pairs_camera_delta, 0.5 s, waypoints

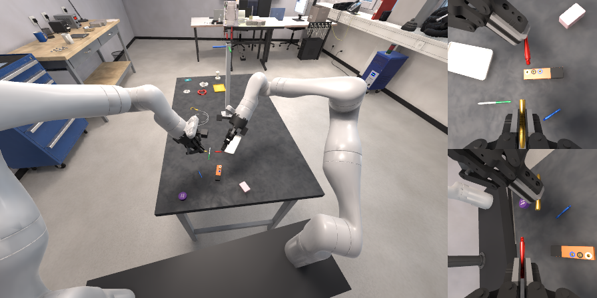R 2 -12 710, -50 87 6, 1 -6 100, 3. L -106 -3 713, 41 47 78, -11 87 -48, 6. Camera 704, 0 -66 -75

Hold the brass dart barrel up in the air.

R: position x=+0 y=+0 z=+0 rotation rx=+0.1 ry=+0.0 rz=+0.0 grip=-3 | L: position x=+26 y=+4 z=-20 rotation rx=+1.5 ry=-2.3 rz=-4.9 grip=-6
